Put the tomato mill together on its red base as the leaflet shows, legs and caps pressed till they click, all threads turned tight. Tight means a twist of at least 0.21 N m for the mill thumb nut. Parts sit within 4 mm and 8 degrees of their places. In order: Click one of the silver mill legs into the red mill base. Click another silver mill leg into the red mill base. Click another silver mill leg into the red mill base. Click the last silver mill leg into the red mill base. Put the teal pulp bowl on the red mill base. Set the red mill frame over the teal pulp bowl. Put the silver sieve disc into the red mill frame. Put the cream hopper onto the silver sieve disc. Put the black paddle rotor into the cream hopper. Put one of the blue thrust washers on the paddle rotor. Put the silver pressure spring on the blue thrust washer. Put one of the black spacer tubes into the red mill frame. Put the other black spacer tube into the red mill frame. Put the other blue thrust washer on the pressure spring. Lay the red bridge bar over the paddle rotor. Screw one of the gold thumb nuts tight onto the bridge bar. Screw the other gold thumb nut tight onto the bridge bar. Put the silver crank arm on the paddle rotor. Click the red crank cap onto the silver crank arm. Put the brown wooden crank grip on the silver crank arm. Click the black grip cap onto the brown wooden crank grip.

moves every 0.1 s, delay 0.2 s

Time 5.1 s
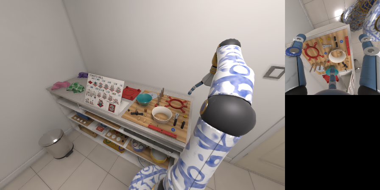C535 R591584359501600500405501470142t500418647i571541647m429541647e551546292

hold
R500498500
R500492500e500492500
R500485500e500484500
R500479500e500479500
R500474500e501479502
R500474500e501479502
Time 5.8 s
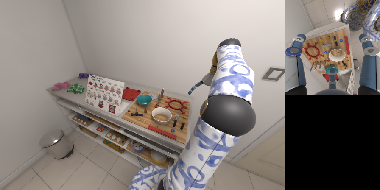C535 R590583359501600500405501470142t500418647i571541647m429541647e551546292

R500477500e501479501
R500480500e500479500
R500479500e500479500
R500479500e500479500
R500479500e500479500
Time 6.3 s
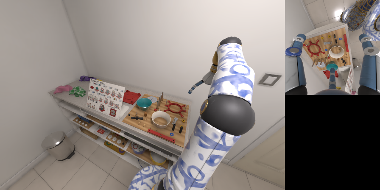C535 R590582359501600500405501470142t500418647i571541647m429541647e551546292

R500479500e500479500
R500479500e500479500
R500483500e499478499
R500490500e499482498
hold
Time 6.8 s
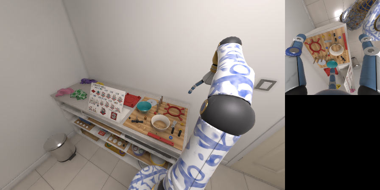C535 R590583359501600500405501470142t500418647i571541647m429541647e551546292

hold
R500499500
hold
hold
B501501499
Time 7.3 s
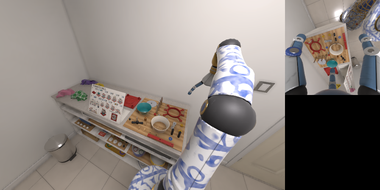C535 R591584359501600500405501470142t500418647i571541647m429541647e551546292

B503505496
B506511492
B510517487
B514523481
B518529476
B522535472
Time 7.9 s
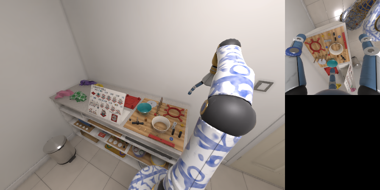C535 R591584359501600500405501470142t500418647i571541647m429541647e549546292

B525540469
B528544465
B531548461
B534552458
B536555455
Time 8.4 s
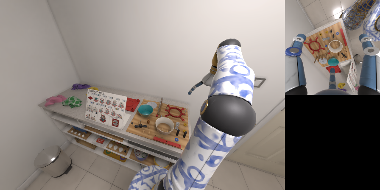C535 R591584359501600500405501470142t500418647i571541647m429541647e548546292

B538558453
B539560452
B540561451
B541562450
B541562450
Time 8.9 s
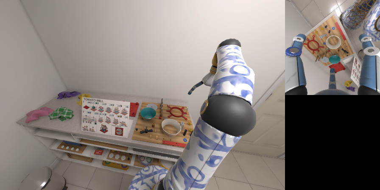C535 R591584359501600500405501470142t500418647i571541647m429541647e548546292

B540562450
B539561451
B538559452
B537556454
B535554457
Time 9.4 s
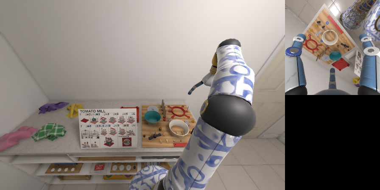C535 R591584359501600500405501470142t500418647i571541647m429541647e548546292

B532550460
B529546463
B527542466
B524538470
B520532475
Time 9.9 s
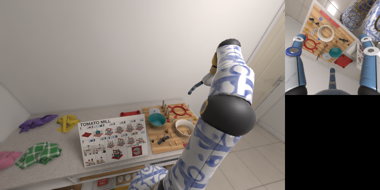C535 R591584359501600500405501470142t500418647i571541647m429541647e549546292

B516526479
B512520483
B509514488
B505508494
hold
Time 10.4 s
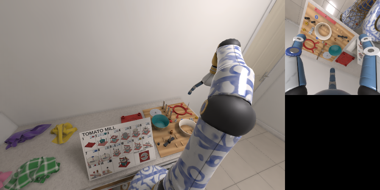C535 R591584359501600500405501470142t500418647i571541647m429541647e550546292

hold
hold
hold
hold
hold
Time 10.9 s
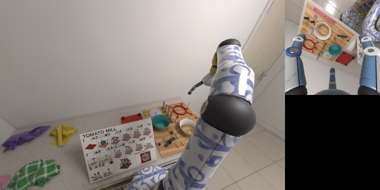C535 R591584359501600500405501470142t500418647i571541647m429541647e551546292

R497508507t500505500i496498500m504498500
R494517515t500510500i491495500m509495500
R493523520t500511500i490494500m510494500
R493524521t500509500i491495500m509495500
R493524521t500507500i491495500m509495500
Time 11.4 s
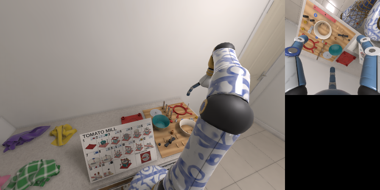C535 R589590364501600499405500470128t500428647i562536647m438536647e552547294

R493524521t500505500i491495500m509495500
R493524520t500505500i491495500m509495500
R492524520t500506500i491495500m509495500
R493524520t500508500i491495500m509494500
R493525520501501501500t500508500i490494500m509494500
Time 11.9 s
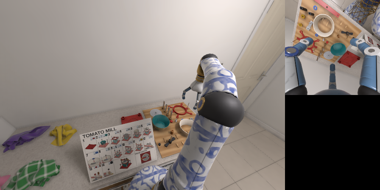C535 R585603375501600499405501470100t500438647i549528647m451528647e554550300

R493525520t500508500i490494500m510494500
R493525520t500508500i490494500m510494500
R493525520t500508500i489494500m511494500
R493525519t500509500i489494500m511494500
R493525519t500512499i489493499m511494499
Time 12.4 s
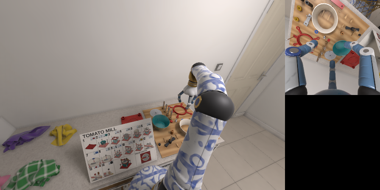C535 R581617386500600499404500471069t500451647i534520647m466519647e556554308

R493526519t500512499i489493499m511494499
R494526519t500512500i495497500m505497500
R494526519t500512500i496498500m504498500
R494525519t500512500m503498500
R493526519t500503499i493496498m507496498
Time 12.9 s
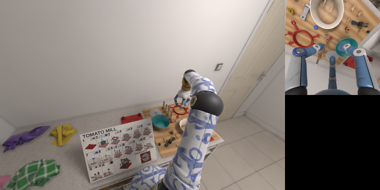C535 R578631396500600499404500470038t500469647i522512647m478513647e558561317

R494526518t500511495i481489491m519489491
R494526518t500501500i499500500m501500500
R494526518501501501500t500509497i493496496m507496496
R493526518t500498502i510506504m490506504
R494525517t500498502
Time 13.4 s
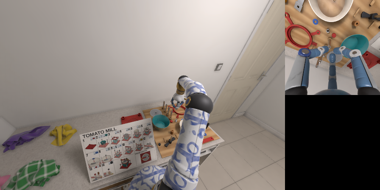C535 R574645406500600500404500471016t500480644i512507643m488507643e559569327

R495521515
R497513509
hold
hold
hold
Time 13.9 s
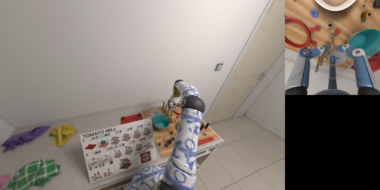C535 R572654412500600500404500471029t500478646i519511646m481511646e559576333

R501507499
R502515499
R501520499
R500520500
R500516500
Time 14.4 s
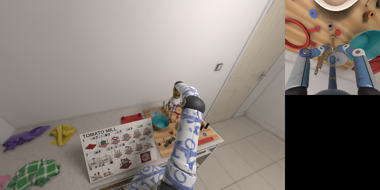C535 R572659412500600500404500471029t500478646i519511646m481511646e559577333

R500511500
hold
hold
hold
R500500500t500505500i496498500m504498500
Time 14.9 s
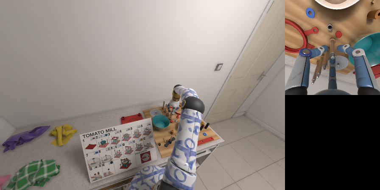C535 R572664412500600500404500471029t500478646i519511646m481511646e560578334

Ri492495500m508495500
Rt500505500i495497500m505497500
Rt500505500i496498500m504498500
Rt500505500i497498500m503498500
Rt500507497i490494495m510494495
Rt500514492i480488487m520488487
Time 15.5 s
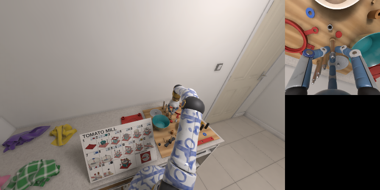C535 R572664412500600500404500471014t500485647i513508647m487508647e560578334

Rt500517489i477487483m523487483
R500496500t500515490i479488485m521488485
R500490500t500516490i477488484m523487484
R498481499t500519488i473486480m527486480
R493472496t500523485i470484475m530484475
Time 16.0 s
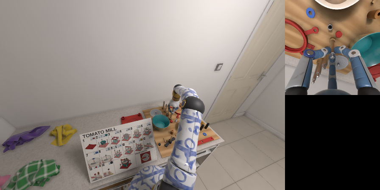C535 R572662412500600500404500471010t500487645i511506645m488506645e560578334

R483466492t500524485i469483474m531483474
R472464487i468483473m531483473
R461470482499499499500t500524484m532482472
R453481478
R447491475499500500500
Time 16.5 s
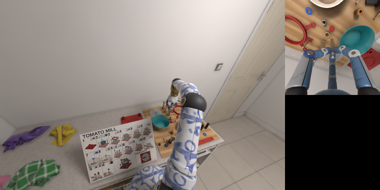C535 R561646407500600501404501471009t500488644i511506645m489506645e554566327

R444497473
R441500472
R440501472
R442505472
R445511473499500500500
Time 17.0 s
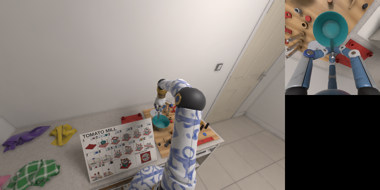C535 R532644393501600501404501471009t500488644i511506645m489506645e541555316

R453515478
R465514483e492500500
R479510490i467483472m533483472
R491504495
R498501499
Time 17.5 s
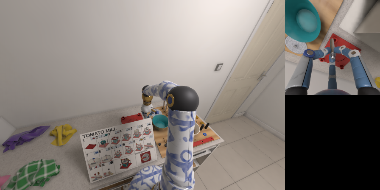C535 R510651383501600500404501471009t500488644i511506645m489506645e535552313

hold
hold
R498508503499500502500
R496516505499500504500
R497519505499500504500
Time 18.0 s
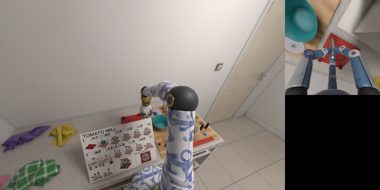C535 R509652383499600500404499471009t500488644i511506645m489506645e535553315

R498516503
R499513501500500501500
R499509501
R500505500
hold
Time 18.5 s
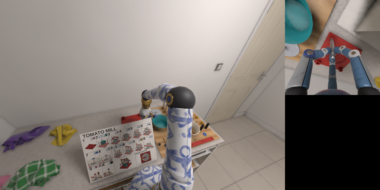C535 R508661384496600498404495471009t500488644i511506645m489506645e536556319

hold
hold
R500504500t500524484i466482470m534482470
R500509500i465482469m534482469
R500509500
R500507500
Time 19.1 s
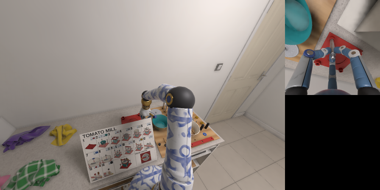C535 R508662385496600499404496471009t500488644i511506645m489506645e536557320

R500509500
R500510500500501500500
Rt500525483i466481470m533481470
hold
R499506501
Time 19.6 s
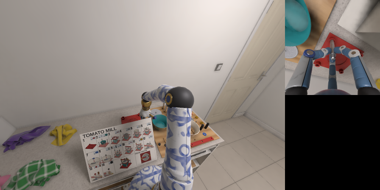C535 R508663385496600500404496472008t500489644i511506645m489506644e536557321

R499502500
R500502500
R500502501
hold
hold
Rt500513493i481489488m519489488
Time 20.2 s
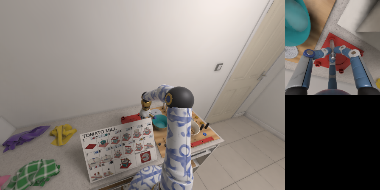C535 R507663385496600499404496472010t500487644i512506645m488507645e536557321

R500501501t500501500i499500500m501500500
Rt500499500i501500500m499500500
R500501501t500499500i501500500m499500500
R500497500t500498499i500500499m499500499
R500490500t500498499i501501499m498501499
R501480500t500497499i502502499m497502499
R502473501t500498500
R509475506t500498501i502502500m497502501
